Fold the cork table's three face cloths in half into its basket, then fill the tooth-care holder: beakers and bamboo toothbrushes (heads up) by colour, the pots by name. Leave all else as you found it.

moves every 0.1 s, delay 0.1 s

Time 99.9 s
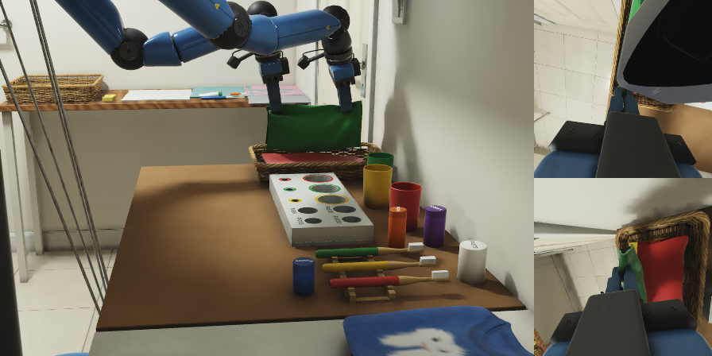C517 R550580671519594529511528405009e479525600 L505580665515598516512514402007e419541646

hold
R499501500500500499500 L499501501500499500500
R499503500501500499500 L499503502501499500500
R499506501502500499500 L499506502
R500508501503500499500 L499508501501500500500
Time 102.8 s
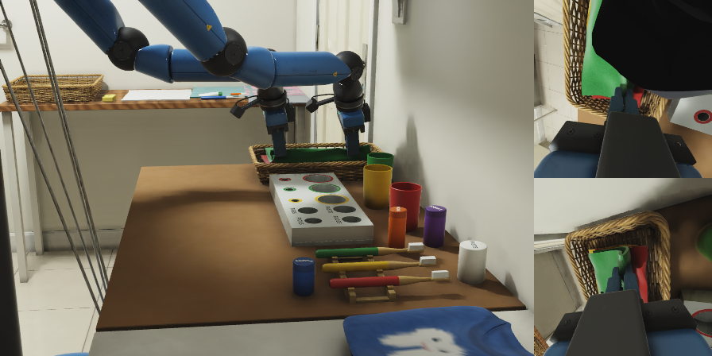C517 R552604648513592537511536407009e478537584 L508605643513594531512529405007e421539632

R501505495 L500504495
R500503497 L500503497
R500501498
hold
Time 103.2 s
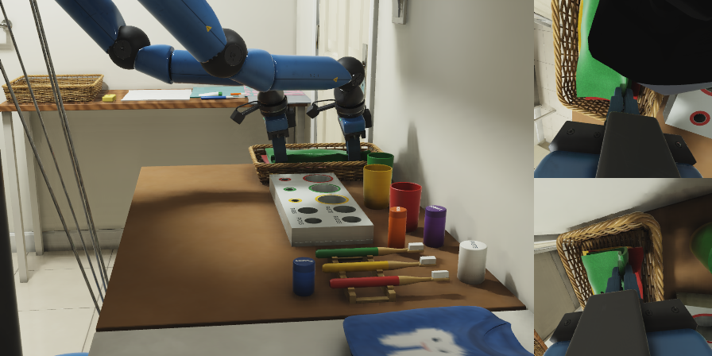C517 R553606646513592537511536407009e478537583 L508606641514594531512529405007e421539631

hold
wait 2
R501499498501500500500 L500500496501500500500
R501499496502500500500 L500500493502501500500
R500499495 L501499494
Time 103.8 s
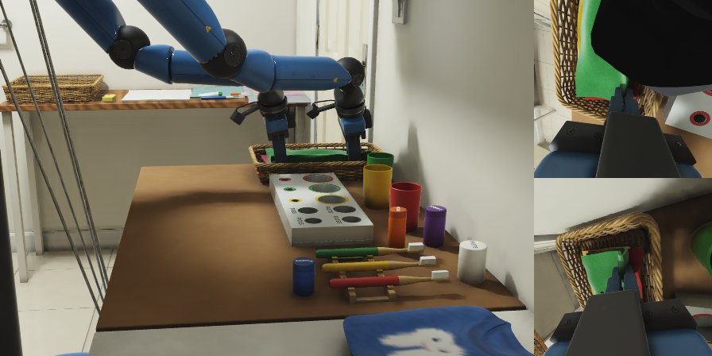C517 R553606646513592537511536407009e478538583 L508607640514594531512530405007e422539631

R500499497501500500517 L500499496501500500519
R500499499 L500498498
R500498500 L500498500
R500498500 L500498501
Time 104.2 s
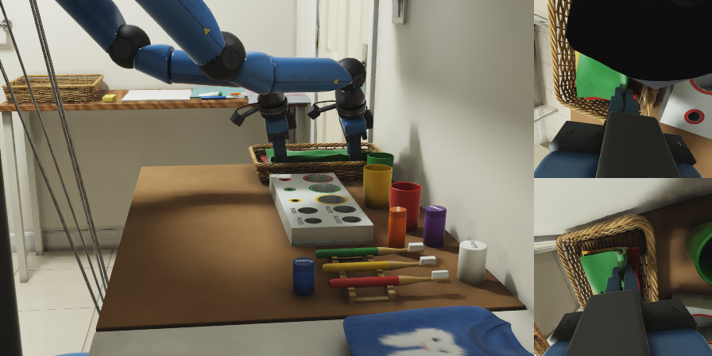C517 R553606644513591539511538408009e477539581 L508606638514593533511531406007e422538630

R500498499 L500498500
R499498499 L499498499
R499497499 L500496499
R499494498 L500493498
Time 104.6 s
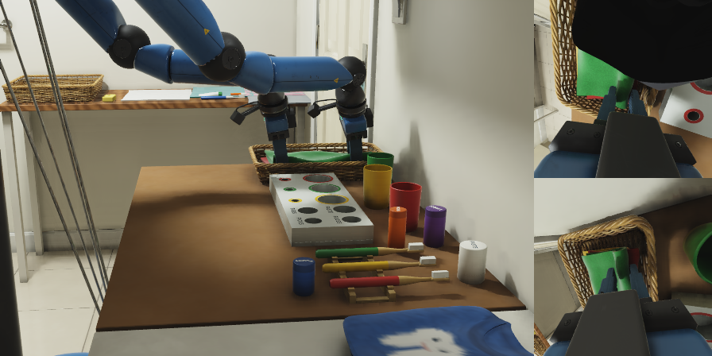C517 R553605644513591539511538408026e477539581 L508605638514594533511531406026e422538630

R500489496 L500489496
R500485495 L499486495
R499482495 L498483495
R496482495499500501500 L496482496499500500500
